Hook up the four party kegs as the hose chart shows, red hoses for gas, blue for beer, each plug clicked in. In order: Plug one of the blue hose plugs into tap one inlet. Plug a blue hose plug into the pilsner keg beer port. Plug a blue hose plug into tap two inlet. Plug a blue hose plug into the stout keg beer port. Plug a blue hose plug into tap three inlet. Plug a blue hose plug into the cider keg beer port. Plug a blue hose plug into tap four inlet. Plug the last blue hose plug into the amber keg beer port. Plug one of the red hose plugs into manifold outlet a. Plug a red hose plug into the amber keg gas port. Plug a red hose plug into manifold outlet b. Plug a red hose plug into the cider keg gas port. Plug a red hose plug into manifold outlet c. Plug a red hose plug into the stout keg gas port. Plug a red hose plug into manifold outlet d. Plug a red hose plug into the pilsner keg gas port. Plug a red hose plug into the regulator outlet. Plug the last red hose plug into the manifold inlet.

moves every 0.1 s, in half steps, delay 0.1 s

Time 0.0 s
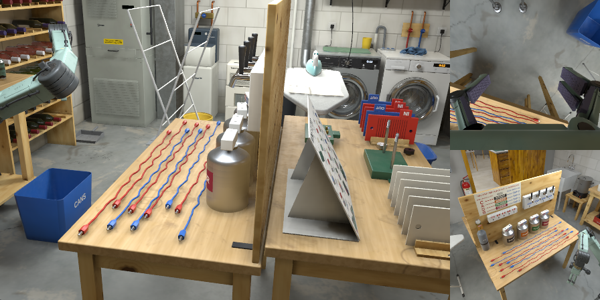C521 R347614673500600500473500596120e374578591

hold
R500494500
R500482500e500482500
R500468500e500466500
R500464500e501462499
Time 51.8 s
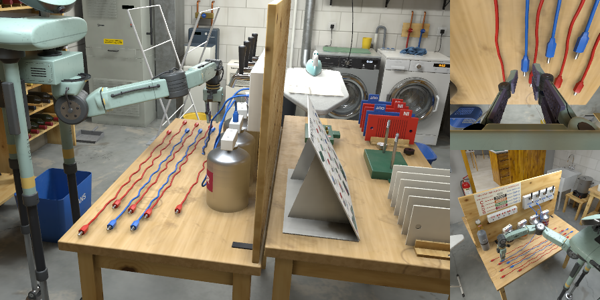C521 R494649734502599512401500516027e459591642

R501468510
R500486506
hold
hold
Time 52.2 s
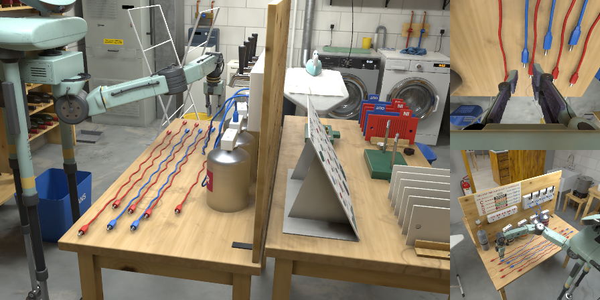C521 R494643736502599512401500516027e458588645

R499514493497502500500
R498532486493506501500
R496554479490508501500
R495564477490508501500e506520494
R496560484493506501500e504522493
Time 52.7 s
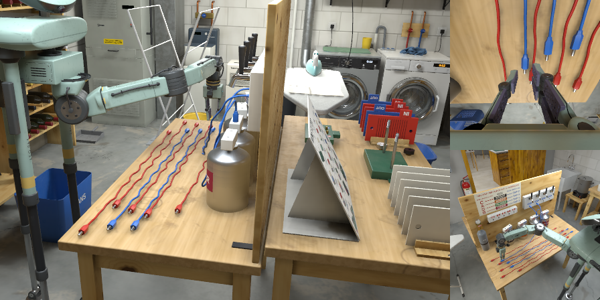C521 R494647734502600509402500518027e459590644

R499546493e503516497
R499532499
R501518499500500500495
R509506497503500500500
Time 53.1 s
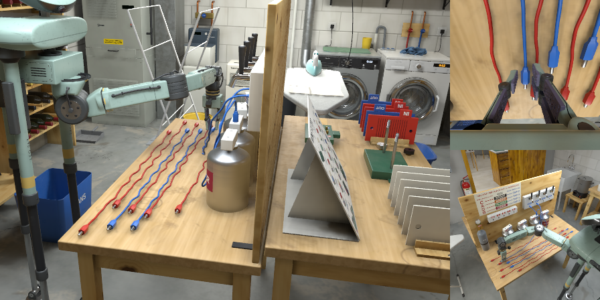C521 R493658731501600505402500522027e460594644

R517504495506500500500
R513510496509500497500
R504516496511500497500
R499512499
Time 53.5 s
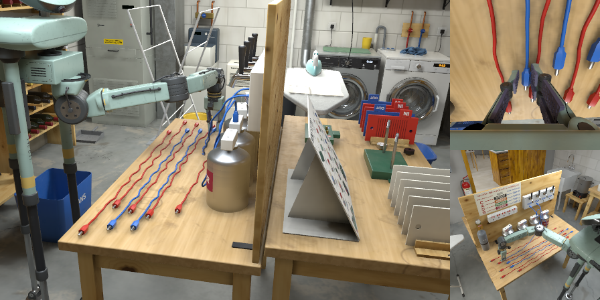C521 R495660730502600508402500522022e460595641

R500510500503500500478
R500510500
hold
hold
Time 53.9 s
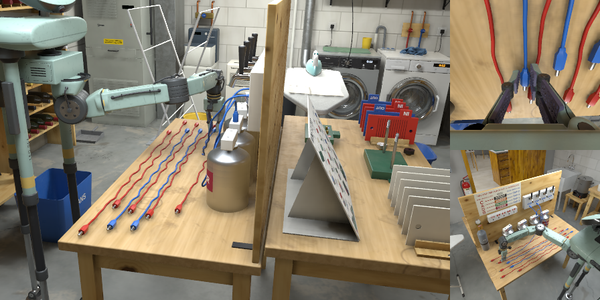C521 R495660730502599512402499522019e461596639

hold
hold
hold
hold
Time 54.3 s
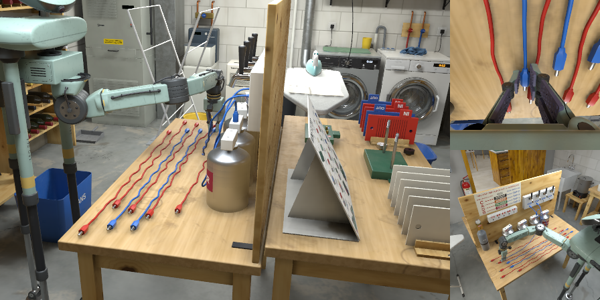C521 R495661730502599512402499522018e461596639

R503508500500500497510
R503504500500500497507
R503496500
R500484503500500500505
